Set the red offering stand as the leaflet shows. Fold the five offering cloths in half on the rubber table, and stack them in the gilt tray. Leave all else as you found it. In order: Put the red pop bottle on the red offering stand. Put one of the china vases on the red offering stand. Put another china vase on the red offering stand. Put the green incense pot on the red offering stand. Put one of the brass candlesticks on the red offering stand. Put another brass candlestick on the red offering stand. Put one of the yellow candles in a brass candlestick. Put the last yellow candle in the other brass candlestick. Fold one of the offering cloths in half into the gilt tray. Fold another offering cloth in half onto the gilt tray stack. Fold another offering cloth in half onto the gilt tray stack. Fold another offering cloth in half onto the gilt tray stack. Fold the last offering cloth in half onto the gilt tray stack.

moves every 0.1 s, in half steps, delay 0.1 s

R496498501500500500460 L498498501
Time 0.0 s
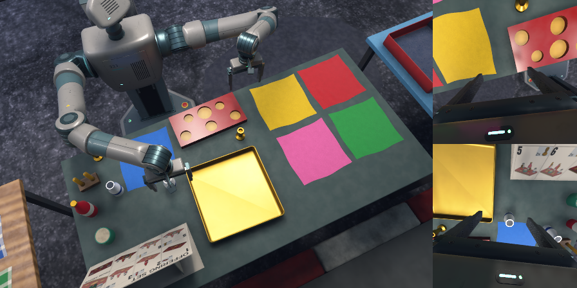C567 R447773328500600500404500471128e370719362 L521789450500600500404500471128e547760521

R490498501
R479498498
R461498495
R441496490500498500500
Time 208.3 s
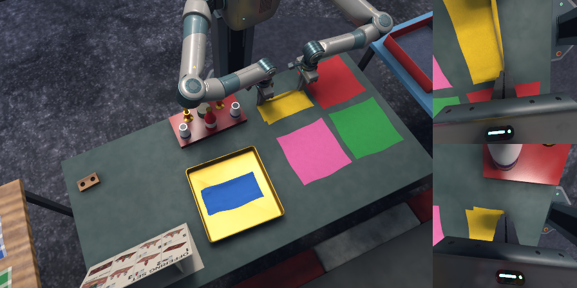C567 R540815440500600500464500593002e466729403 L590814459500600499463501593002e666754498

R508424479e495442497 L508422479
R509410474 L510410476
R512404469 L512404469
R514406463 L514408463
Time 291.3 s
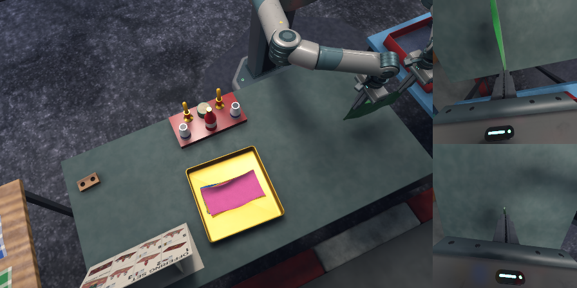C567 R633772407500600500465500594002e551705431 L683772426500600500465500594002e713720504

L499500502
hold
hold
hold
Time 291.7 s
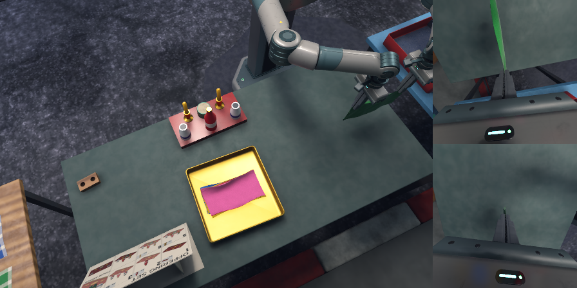C567 R633772407500600500465500594002e551705431 L683772426500600500465500594002e713721504

hold
hold
B500497500
B500492500
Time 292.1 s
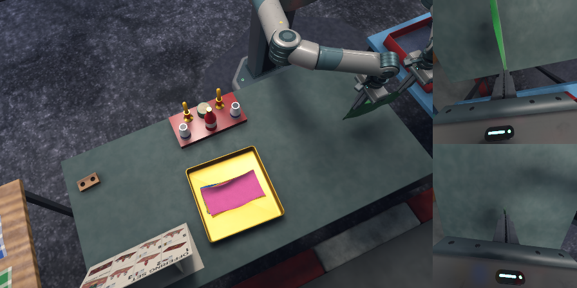C567 R633772407500600500465500594002e551705431 L682772426500600500465500594002e713721504

B500485500
B500478500
B500471499
B500465499
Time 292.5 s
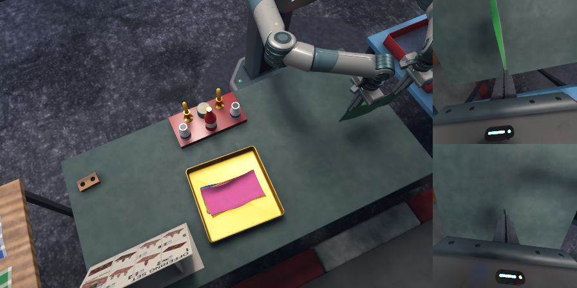C567 R627772404499600500465500594002e546705428 L677772423500600500465500594002e708721501

B500459500
B500454500
B500449499
B500444499
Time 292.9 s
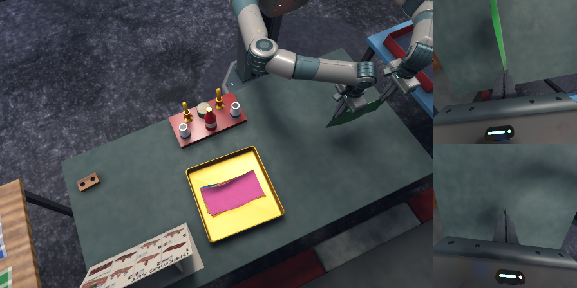C567 R610772396500600500465500594002e530705421 L660772415500600500465500594002e693721494

B501439499
R496498499 B501436499
B500433499
B500430499
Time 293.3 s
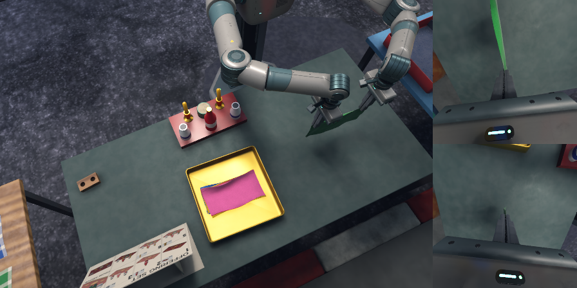C567 R586772385500600500465500594002e507705411 L636772404500600500466500594002e670721483

B500427499
B500425499
B500424499
B501424499
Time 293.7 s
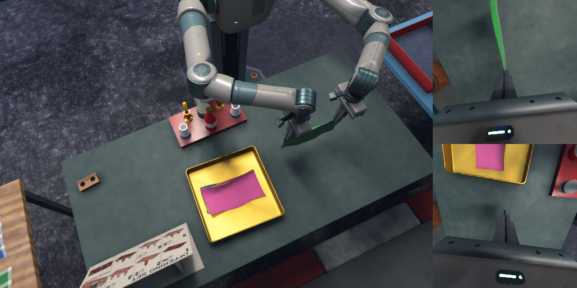C567 R561772374500600500465500594002e479705398 L611772392500600500466500594002e642721470

B501425499
B500426499
B500427499
B500428499
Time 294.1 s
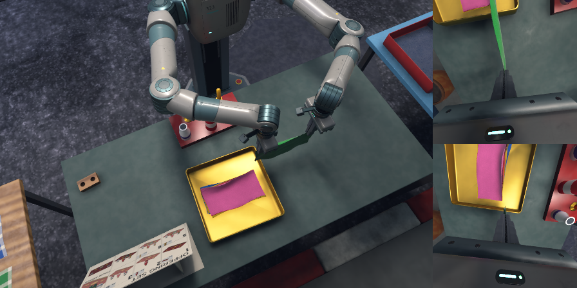C567 R528772358500600500466499594002e450705385 L578772377500600500466500594002e613721456

B500431499
B500434499
L501498502 B500438499
B501442500
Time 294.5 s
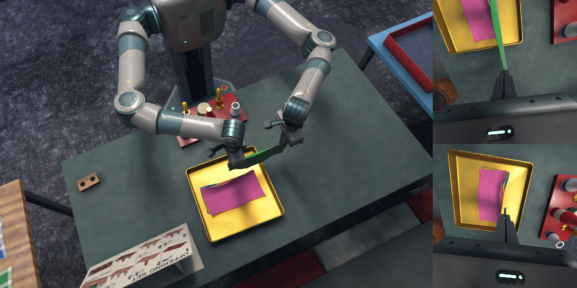C567 R504772348500600500466500594002e423705373 L554772366501600500466500594002e586721444

B501447500
B500451499
B500457499
B500463499
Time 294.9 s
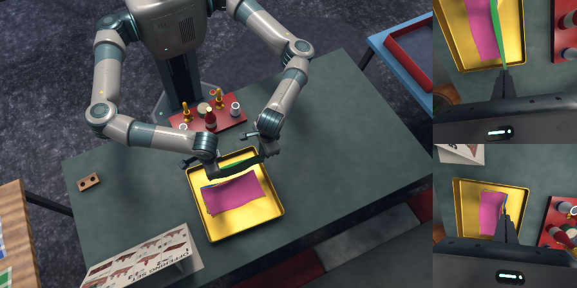C567 R481772337500600501466499594002e402705364 L531772355501600500467500594002e565720434

B500469500
B500475500
B500481500
B500488500
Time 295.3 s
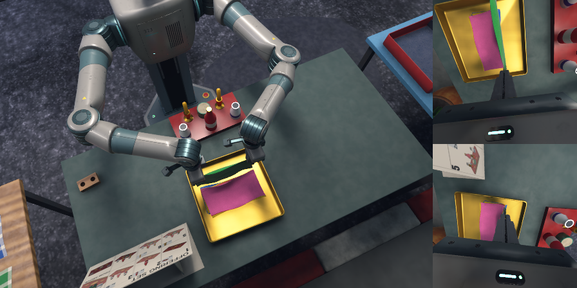C567 R469772332500600500466500594002e389705358 L520772350501600500467500594002e553720428

hold
hold
hold
R505500496496500499500 L505500496496500501500
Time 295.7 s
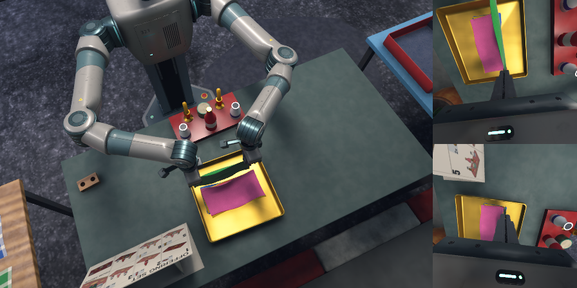C567 R467772331500600500466500594002e386705357 L518772349501600500467500594002e550720427

R505502488493500498500 L505500488494498500500
R512506476488500495500 L512504478489498497500
R520508467486500494500 L520506467486498494500
R526510455481498493500 L527510457481500493500
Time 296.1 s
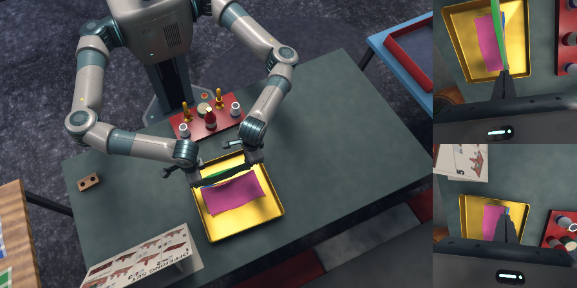C567 R469773329501600496466504594002e387705357 L520773347501600496466504594002e550721427

R533512447477498492500 L533512447476500490500
R536516438472498491500 L537516439472500489500
R541516432470500490500 L539516434470498490500
R542516430469500488500 L543516433469498488500
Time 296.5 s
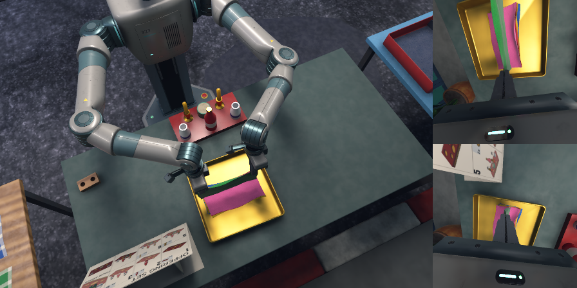C567 R474775320505599485466516593002e389706357 L524775339506599485466516593002e551722428

R543518431469500488500 L543518431469500488500
R540520430469498488500 L541520432469500488500
R538524437471498487500 L538524437472500489500
R529530456478498490500 L528530459477500492500
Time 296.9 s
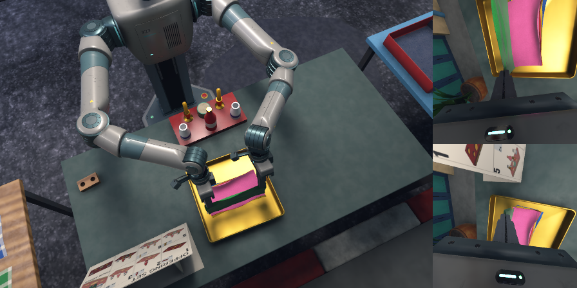C567 R483779306512593466467536587002e393709357 L533779325513593466467536587002e551726428

R515536481486500494500 L513536482484500494500
R500536506491500496500 L500536506491500496500
R492530523491500496500 L492532523493500498500
R485526534 L487526535493500498500
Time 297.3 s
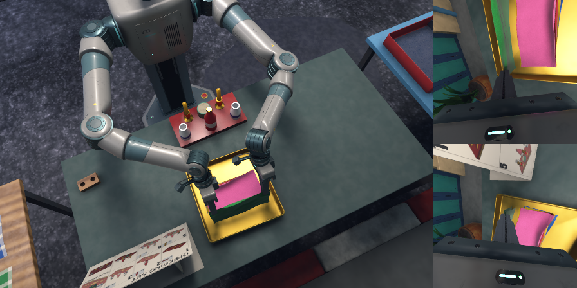C567 R485785303516589458469545584002e394713357 L535786321516589458469545584002e553731430

R484522540493500498500 L484520540493500498500
R483522542495500497500 L483520542493500498500
R483522542493500498500 L483522542495500497500e524516524
R484524540495500497500 L484524540495500497500
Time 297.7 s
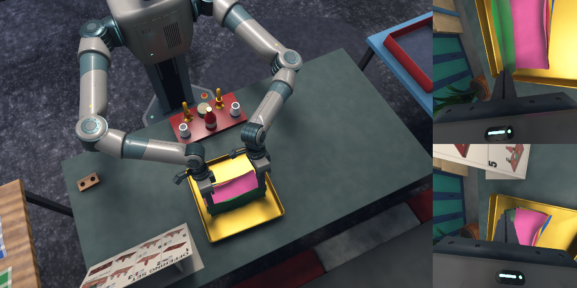C567 R483790309517587454469549581002e389715356 L533790328517587453469550581002e558736435

R484524540493500498500 L484526540495500497500
R484524538493500498500e485510498 L486524537493500498500
R484526540493500498500 L484528540493500498500
R486528537495500497500 L484528538493500498500
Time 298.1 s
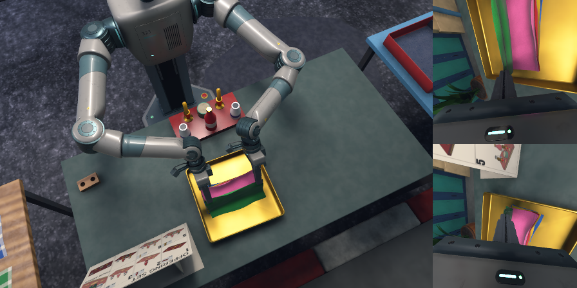C567 R480794316519585450470553579002e385718356 L530794334519585450470553579002e562739440

R486530537495500497500 L486528537493500498500
R485530535495500497500 L485530535495500497500
R485530535493500498500 L487530535495500497500
R485530535493500498500 L485532535495500497500
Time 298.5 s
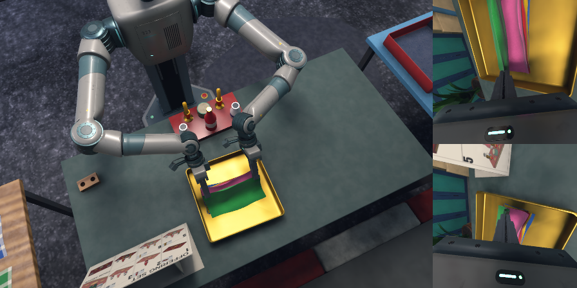C567 R478800322520583447471556577002e383720355 L528800341520582447471557577002e565743445

R485530535493500498500 L485532535493500498500
R487530533493500498500 L487530533493500498500
R487528529 L487526529493500498500
R490522524496500499500 L490520524
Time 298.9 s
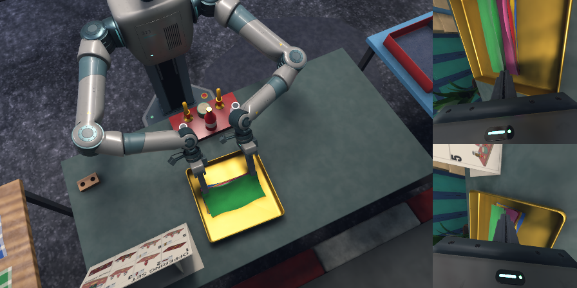C567 R476805328521580444472560575002e381725355 L526805346521580444472560575002e566748449

R493516519496500499500 L493516519498500499500
R495510512 L495510512
R496504507 L496506507
hold
